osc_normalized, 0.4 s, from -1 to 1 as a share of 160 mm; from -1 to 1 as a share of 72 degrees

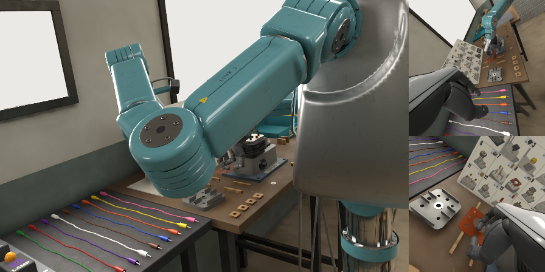R 451 -98 66, -19 17 -97, 98 -3 -19, 9, tips 17 30 107, 18 63 108, 6 44 65. L 392 269 274, 0 0 -100, -57 82 0, 15, tips 15 -26 124, 16 -67 126, 7 -43 74. Base. Camera -189 807 498, 61 -74 -26, -78 -61 -10

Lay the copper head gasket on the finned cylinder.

[-0.005, -0.060, 0.529, 0.002, -0.007, -0.001, 0.90, 0.000, 0.000, 0.000, 0.000, 0.000, 0.000, 0.000, 0.000, 0.000, 0.000, 0.000, 0.000, 0.000, 0.000, 0.000, 0.69, 0.000, 0.000, 0.000, 0.000, 0.000, 0.000, 0.000, 0.000, 0.000, 0.000, 0.000, 0.000]
